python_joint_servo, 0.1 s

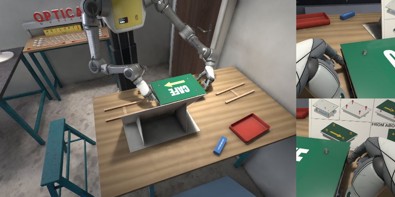R joints 12 14 -34 104 4 -58 69, 606 -57 42, 12 56 -82, 97 -25 -3, 59, tips 10 0 134, 16 102 135, 7 47 80, -11 43 72. L joints 22 37 -20 86 67 -53 16, 670 273 42, -10 -56 -82, -99 14 2, 60, tips 10 1 134, 16 -104 136, 7 -47 78, -11 -44 70. Torso joints 830. Base. Camera 1284 -437 819, -63 30 -71, 47 88 -4
right.servo_j([0.201, 0.247, -0.589, 1.812, 0.072, -1.018, 1.212])
right.gripper.move(0.059)
right.move_thumb(0.010, 0.000, 0.134)
right.move_index(0.016, 0.102, 0.135)
right.move_middle(0.007, 0.047, 0.080)
right.move_ring(-0.011, 0.043, 0.072)
left.servo_j([0.383, 0.654, -0.342, 1.507, 1.167, -0.925, 0.286])
left.gripper.move(0.060)
left.move_thumb(0.010, 0.001, 0.134)
left.move_index(0.016, -0.104, 0.136)
left.move_middle(0.007, -0.047, 0.078)
left.move_ring(-0.011, -0.044, 0.070)
torso.move(0.830)
base.move(0.000, 0.000, 0.000)

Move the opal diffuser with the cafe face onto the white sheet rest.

right.servo_j([0.217, 0.256, -0.607, 1.805, 0.084, -1.013, 1.219])
right.gripper.move(0.058)
right.move_thumb(0.010, -0.001, 0.134)
right.move_index(0.017, 0.103, 0.135)
right.move_middle(0.007, 0.047, 0.081)
right.move_ring(-0.010, 0.043, 0.072)
left.servo_j([0.384, 0.649, -0.348, 1.512, 1.164, -0.927, 0.288])
left.move_thumb(0.010, 0.000, 0.134)
left.move_middle(0.006, -0.047, 0.079)
left.move_ring(-0.011, -0.043, 0.070)
base.move(0.000, 0.000, -0.001)
